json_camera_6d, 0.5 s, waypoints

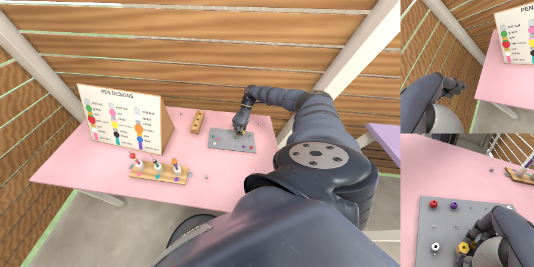R 244 -8 769, 16 71 69, -63 61 -48, 4, tips 15 33 124, 16 60 125, 7 44 72, -10 40 64, -21 39 58. L -514 72 177, 0 62 79, 56 65 -51, 96, tips 15 12 123, 21 -106 124, 4 -106 125, -13 -107 122, -28 -104 102. Base. Head -34 52. Camera 625, 0 -62 -79
{"right": {"position": [0.244, -0.008, 0.769], "rotation": [0.762, 0.351, -0.545, -0.627, 0.613, -0.481], "gripper": 0.004, "thumb": [0.015, 0.033, 0.124], "index": [0.016, 0.060, 0.125], "middle": [0.007, 0.044, 0.072], "ring": [-0.010, 0.040, 0.064], "little": [-0.021, 0.039, 0.058]}, "left": {"position": [-0.514, 0.072, 0.177], "rotation": [0.828, -0.442, 0.346, 0.561, 0.650, -0.513], "gripper": 0.096, "thumb": [0.015, 0.012, 0.123], "index": [0.021, -0.106, 0.124], "middle": [0.004, -0.106, 0.125], "ring": [-0.013, -0.107, 0.122], "little": [-0.028, -0.104, 0.102]}, "base": [0.000, 0.000, 0.000], "head": [-0.595, 0.904]}

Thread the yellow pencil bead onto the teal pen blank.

{"right": {"position": [0.205, -0.014, 0.730], "rotation": [0.720, 0.389, -0.575, -0.677, 0.579, -0.455], "gripper": 0.000, "thumb": [0.016, 0.042, 0.122], "index": [0.017, 0.054, 0.124], "middle": [0.007, 0.044, 0.067], "ring": [-0.010, 0.040, 0.059], "little": [-0.021, 0.040, 0.054]}, "left": {"position": [-0.514, 0.072, 0.177], "rotation": [0.828, -0.442, 0.346, 0.561, 0.650, -0.512], "gripper": 0.096, "thumb": [0.015, 0.012, 0.123], "index": [0.021, -0.106, 0.124], "middle": [0.004, -0.106, 0.125], "ring": [-0.013, -0.107, 0.122], "little": [-0.028, -0.104, 0.102]}, "base": [0.000, 0.000, 0.000], "head": [-0.595, 0.904]}
